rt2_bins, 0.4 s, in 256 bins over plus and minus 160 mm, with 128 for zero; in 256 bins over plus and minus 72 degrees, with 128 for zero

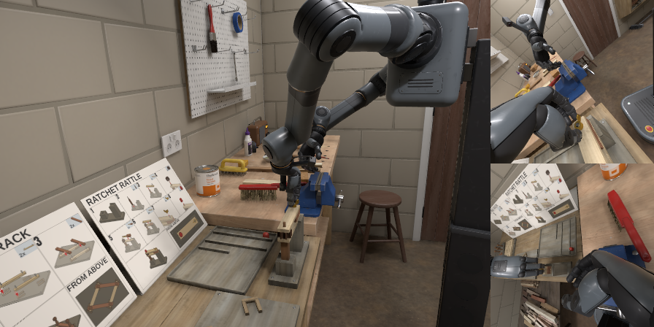R 366 30 209, -60 74 -29, 64 23 -73, 23, tips 17 27 123, 25 67 125, 6 67 124, -14 67 121. L 357 237 141, 1 1 -100, -23 97 1, 17, tips 17 -30 123, 25 -64 125, 6 -63 124, -13 -40 67. Base. Camera -35 1103 538, 52 -81 -28, -85 -53 -5

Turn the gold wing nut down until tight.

0 128 128 128 128 128 128 192 128 128 128 128 128 128 128 128 128 128 128 128 127 126 128 129 129 78 255 129 119 125 127 134 126 128 132 126 128 128 126 128 128 128
